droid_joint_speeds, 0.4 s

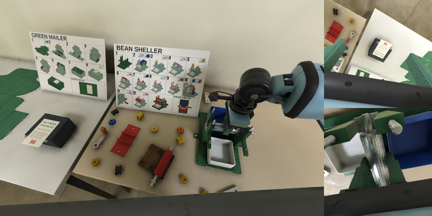R joints 114 56 -103 118 -95 79 -12, 428 -258 903, 0 0 -100, 97 -26 0, 30. L joints 41 123 14 118 135 -101 31, 290 391 1231, 0 0 -100, 0 100 0, 110. Torso joints 438. Base. Head -3 50. Camera 173 -4 1344, 64 -3 -77, -5 -100 0

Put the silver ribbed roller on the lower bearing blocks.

[-0.01, 0.00, 0.00, 0.00, -0.01, 0.00, 0.00, 0.62, 0.00, 0.00, 0.00, 0.00, 0.00, 0.00, 0.00, 0.00, 0.000, 0.000, 0.000, 0.000, 0.00, 0.00]
